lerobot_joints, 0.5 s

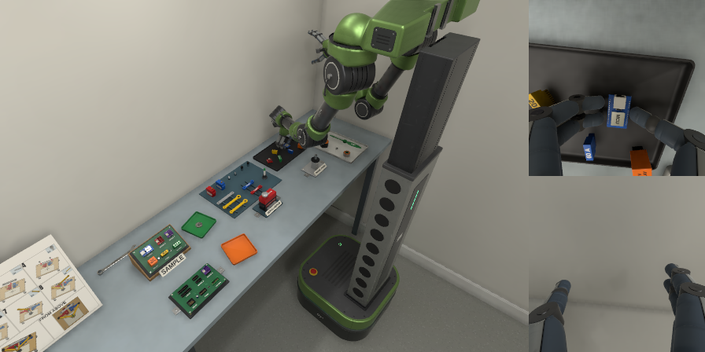R joints 10 15 135 0 -112 0, 614 -314 463, 96 -17 -21, 20 -4 98, 126, tips 0 -75 146, 12 74 147, -12 74 147. L joints -24 22 59 37 -66 107, 553 -52 6, 0 3 -100, 6 -100 -3, 30, tips 0 24 129, 12 -23 131, -12 -23 130. Torso joints 752. Base. Camera -409 1086 1077, 53 -54 -65, -72 -70 -1
{"right_j1.pos": 9.9, "right_j2.pos": 14.7, "right_j3.pos": 135.5, "right_j4.pos": 0.1, "right_j5.pos": -112.0, "right_j6.pos": 0.0, "right_grip.pos": 100, "right_thumb_x.pos": 0.0, "right_thumb_y.pos": -74.8, "right_thumb_z.pos": 145.6, "right_index_x.pos": 11.5, "right_index_y.pos": 73.7, "right_index_z.pos": 146.7, "right_middle_x.pos": -11.5, "right_middle_y.pos": 73.7, "right_middle_z.pos": 146.7, "left_j1.pos": -24.1, "left_j2.pos": 22.4, "left_j3.pos": 58.8, "left_j4.pos": 36.9, "left_j5.pos": -65.9, "left_j6.pos": 106.6, "left_grip.pos": 24, "left_thumb_x.pos": 0.0, "left_thumb_y.pos": 24.1, "left_thumb_z.pos": 129.4, "left_index_x.pos": 11.5, "left_index_y.pos": -23.2, "left_index_z.pos": 130.8, "left_middle_x.pos": -11.5, "left_middle_y.pos": -22.7, "left_middle_z.pos": 130.3, "t1.pos": 752.3, "forward.pos": 0.0, "left.pos": 0.0, "turn_left.pos": 0.0}

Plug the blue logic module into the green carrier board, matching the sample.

{"right_j1.pos": 9.9, "right_j2.pos": 14.7, "right_j3.pos": 135.5, "right_j4.pos": 0.1, "right_j5.pos": -112.0, "right_j6.pos": 0.0, "right_grip.pos": 100, "right_thumb_x.pos": 0.0, "right_thumb_y.pos": -74.8, "right_thumb_z.pos": 145.6, "right_index_x.pos": 11.5, "right_index_y.pos": 73.6, "right_index_z.pos": 146.8, "right_middle_x.pos": -11.5, "right_middle_y.pos": 73.6, "right_middle_z.pos": 146.8, "left_j1.pos": -24.0, "left_j2.pos": 22.4, "left_j3.pos": 58.8, "left_j4.pos": 36.9, "left_j5.pos": -65.9, "left_j6.pos": 106.6, "left_grip.pos": 4, "left_thumb_x.pos": 0.0, "left_thumb_y.pos": 4.4, "left_thumb_z.pos": 119.6, "left_index_x.pos": 11.5, "left_index_y.pos": -8.6, "left_index_z.pos": 124.5, "left_middle_x.pos": -11.5, "left_middle_y.pos": -6.8, "left_middle_z.pos": 124.7, "t1.pos": 752.3, "forward.pos": 0.2, "left.pos": 0.2, "turn_left.pos": 0.0}
